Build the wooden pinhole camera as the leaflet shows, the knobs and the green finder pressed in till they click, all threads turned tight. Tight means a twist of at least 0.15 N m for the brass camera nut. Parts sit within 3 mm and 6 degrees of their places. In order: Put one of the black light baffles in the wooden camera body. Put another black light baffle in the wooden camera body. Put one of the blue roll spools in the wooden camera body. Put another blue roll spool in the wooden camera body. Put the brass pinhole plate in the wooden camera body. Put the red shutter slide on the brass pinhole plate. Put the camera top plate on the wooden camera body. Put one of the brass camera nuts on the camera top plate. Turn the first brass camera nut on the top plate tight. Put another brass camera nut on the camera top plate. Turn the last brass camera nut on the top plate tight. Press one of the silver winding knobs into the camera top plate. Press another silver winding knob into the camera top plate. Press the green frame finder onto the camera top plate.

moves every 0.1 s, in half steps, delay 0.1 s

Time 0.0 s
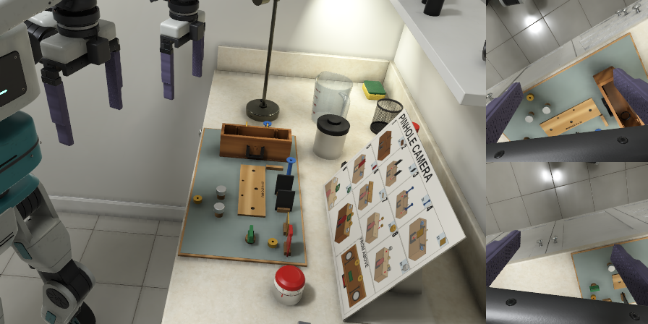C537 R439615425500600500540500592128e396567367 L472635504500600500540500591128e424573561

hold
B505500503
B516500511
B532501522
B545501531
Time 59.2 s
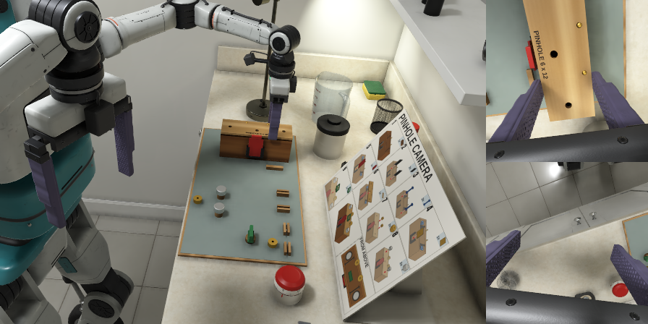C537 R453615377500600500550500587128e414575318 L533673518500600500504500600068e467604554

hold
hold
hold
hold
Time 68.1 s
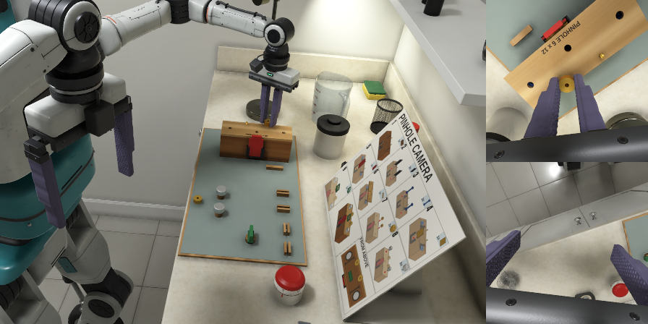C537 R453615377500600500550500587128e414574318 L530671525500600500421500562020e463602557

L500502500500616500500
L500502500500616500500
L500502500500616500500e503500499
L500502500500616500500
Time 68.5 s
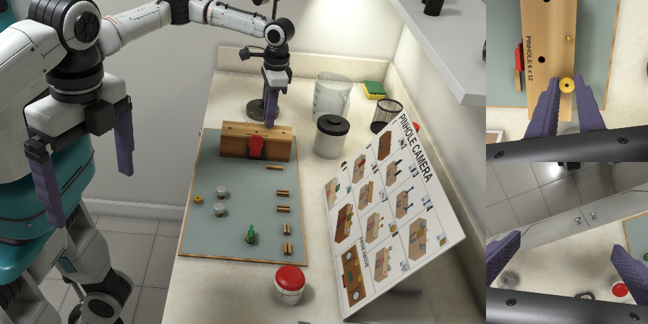C537 R453615377500600500550500587128e414574318 L530671524500600500497500600020e463603557

L500502500500616500500
L500502500500616500500e500502500
L500502500500616500500
L500502500500616500500
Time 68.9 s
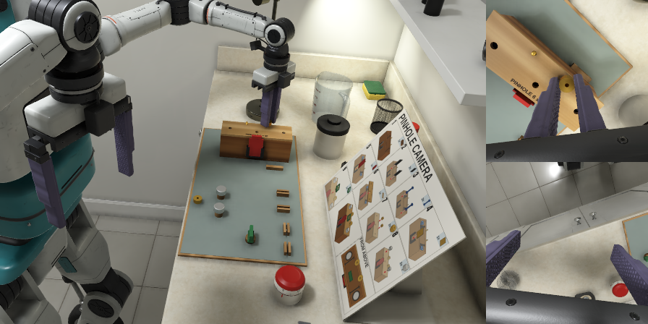C537 R453615377500600500550500587128e414574318 L530671524500600500574500567020e463603557

L500502500500616500500e500500500
L500502500500616500500
L500502500500616500500
L500502500500616500500e497498501
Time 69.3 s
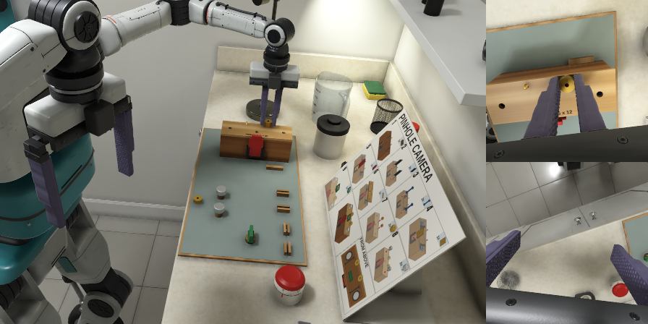C537 R453615377500600500550500587128e414574318 L530671524500600500597500476020e463604557

L500502500500616500500
L500502500500616500500
L500502500500616500500
L500502500500616500500e497498501
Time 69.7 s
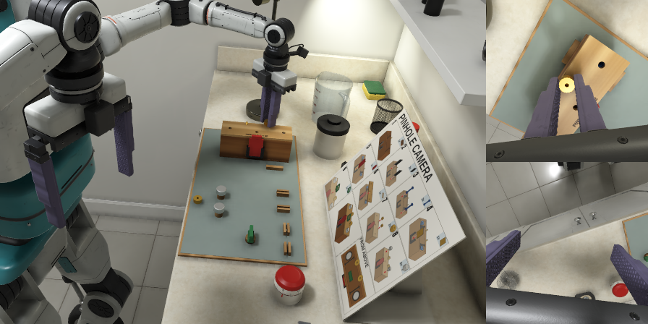C537 R453615377500600500550500587128e414574318 L530671524500600500544500410020e463604558

L502502501500616500500
L502502501500608500510
L502502501500568500500
L502502501500524500500
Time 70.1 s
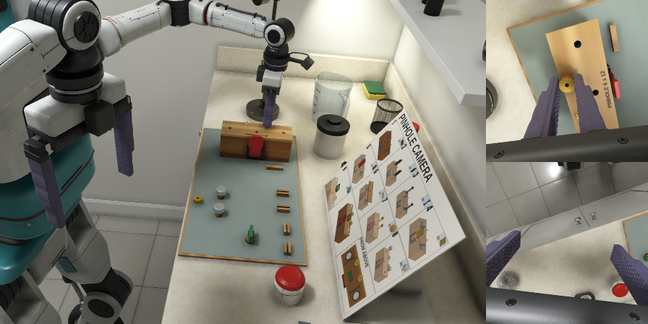C537 R453615377500600500550500587128e414574318 L530671525500600500474500403020e463604557

hold
L500500500500492500500
L500498500500450500500
L500500500500406500500e501492498
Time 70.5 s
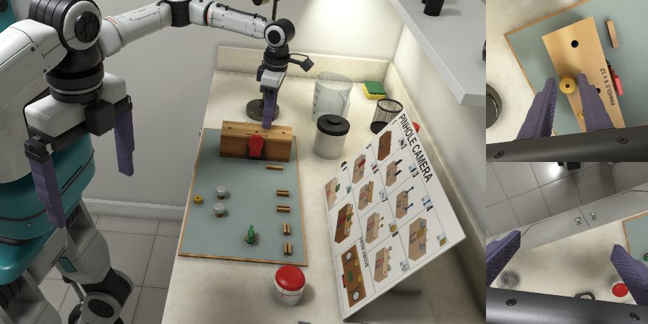C537 R453615377500600500550500587128e414574318 L530671525500600500479500402030e463605557

L500500500500386500500
L501498498501382498500
L500500500500380500500
L500500500500380500500
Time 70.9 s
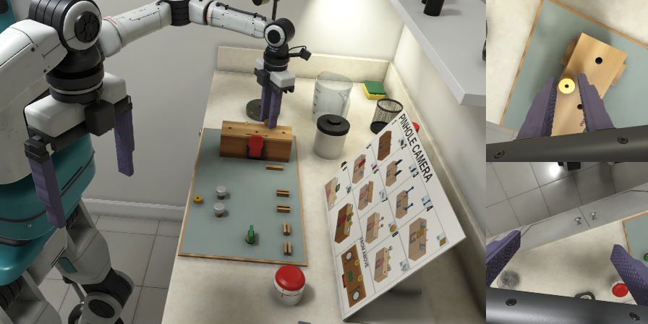C537 R453615377500600500550500587128e414575318 L530671524500600500568500427030e463604557

L500500500500380500500e500496500
L500500500500380500500
L500500500500382500500
L499500502500382500500e500498500
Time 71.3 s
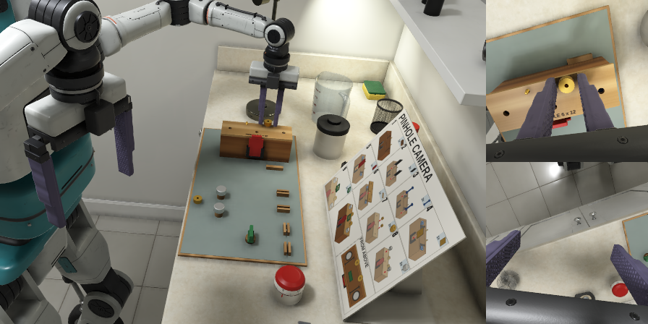C537 R453615377500600500550500587128e414574318 L530671525500600500600500496030e463604557

L500500500500380500500
L500500500500380500500
L500500500500382500500e503494497
L500500500500382500500
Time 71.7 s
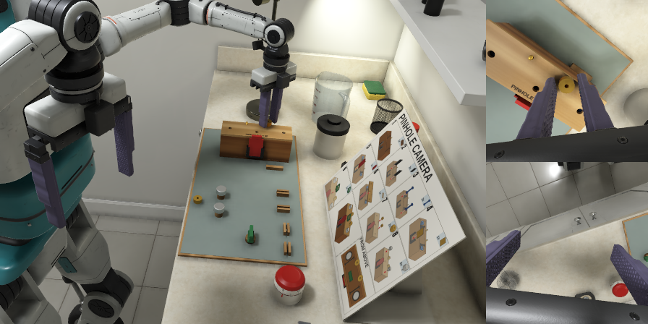C537 R453615377500600500550500587128e414574318 L530671525500600500566500575030e463604558

L500498500500382500500
L500500500500380500500e500498500
L500500500500380500500
L500500500500382500500
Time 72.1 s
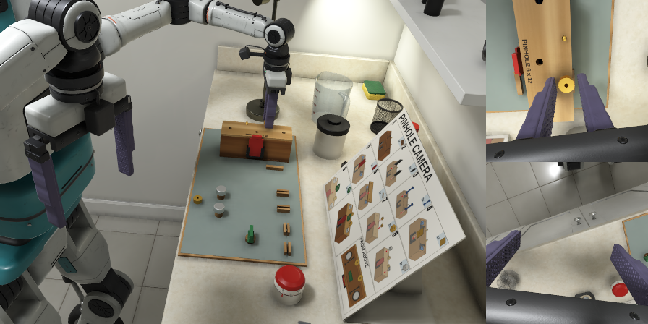C537 R453615377500600500550500587128e414574318 L530671525500600500483500598030e463603557

L500500500500382500500e501496498
L500500500498380499500
L500498500498380499500
L500500500500380500500e501492498
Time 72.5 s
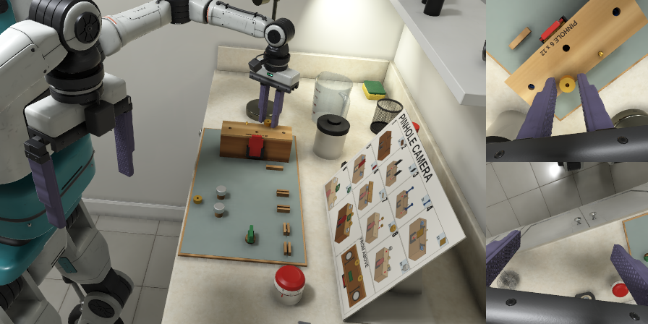C537 R453615377500600500550500587128e414574318 L530671525500600500412500548030e463602557

L500500500500382500500
L500500500500382500500
L497502501500380500500
L500500500500388500470
